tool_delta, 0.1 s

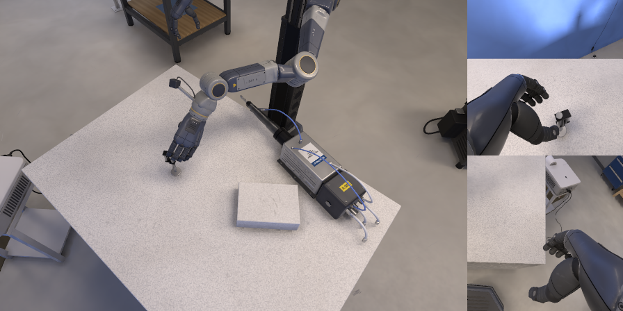R -186 738 1115, 23 97 0, -89 21 -40, 73, tips 15 3 124, 21 91 126, 4 91 125, -13 91 122, -28 91 108. L -185 775 552, -45 89 10, 22 1 98, 52, tips 15 -13 124, 21 -80 125, 4 -80 125, -12 -81 122, -28 -83 109. Camera 1849, 0 83 55, 100 0 0

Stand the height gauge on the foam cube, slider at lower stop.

R500500500500500500501t500500500i500500500r500500500l500502500 L500500505500500500498t500498500i500502500m500502500r500503500l500503500
